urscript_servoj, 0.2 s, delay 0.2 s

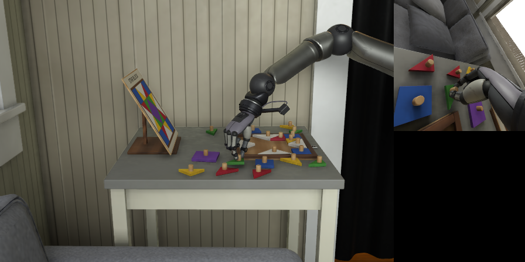R joints 116 24 50 86 -55 -28 -10, 565 20 31, 0 1 -100, 60 80 0, 1, tips 13 29 105, 14 50 105, 6 36 59, -8 34 52. Torso joints 606. Base. Camera 363 1117 406, 27 -93 -27, -96 -27 -2
servoj([2.0210, 0.4120, 0.8761, 1.5087, -0.9646, -0.4953, -0.1753])
rq_move(251)
set_thumb([0.013, 0.029, 0.105])
set_index([0.014, 0.050, 0.105])
set_middle([0.006, 0.036, 0.059])
set_ring([-0.008, 0.034, 0.052])
set_torso([0.606])
set_base([0.000, 0.000, 0.0000])

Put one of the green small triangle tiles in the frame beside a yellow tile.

servoj([1.9600, 0.5422, 1.0645, 1.4635, -0.8533, -0.7452, -0.5694])
rq_move(255)
set_thumb([0.014, 0.039, 0.102])
set_index([0.015, 0.041, 0.102])
set_middle([0.006, 0.036, 0.054])
set_ring([-0.008, 0.034, 0.049])
